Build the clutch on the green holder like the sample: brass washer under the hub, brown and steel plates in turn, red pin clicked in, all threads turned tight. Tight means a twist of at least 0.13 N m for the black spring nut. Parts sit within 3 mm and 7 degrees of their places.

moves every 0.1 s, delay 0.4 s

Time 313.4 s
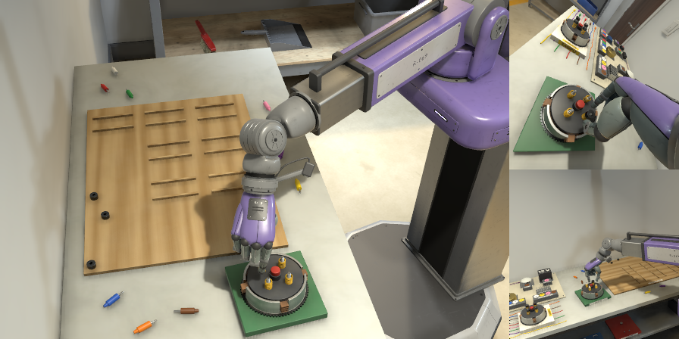C542 R504723436499600501500501400012t515526622i515569623m506537587r492532578l482532570e520670479

R500501501501437498500
R500501501501452498500
hold
R501499502501493499500
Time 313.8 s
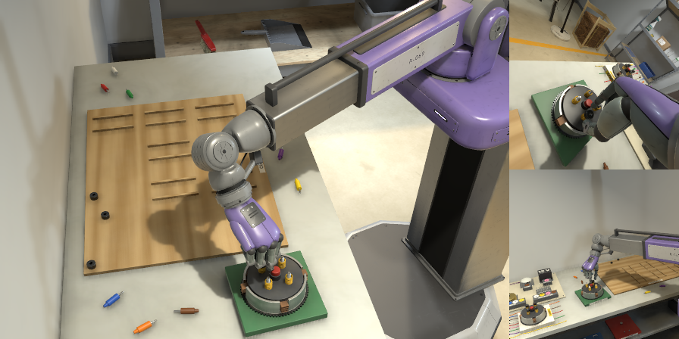C542 R504723436498600500576501435012t515526622i515569623m506537587r492532578l482532570e501670467

R500499501501499500500
R500499501
R500499501t500502500i500498500
R501499501500501500500t500505500i500495499
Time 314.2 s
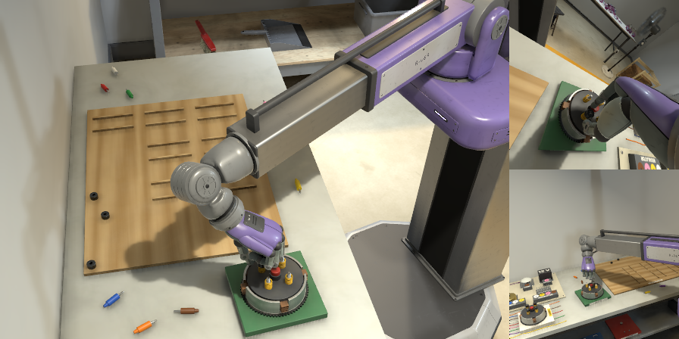C542 R504724436500600499600500492012t515526622i515569623m506537587r492532578l482532570e494671451

hold
Rt499504500
R500499502500501500500t500504500i500501500
hold
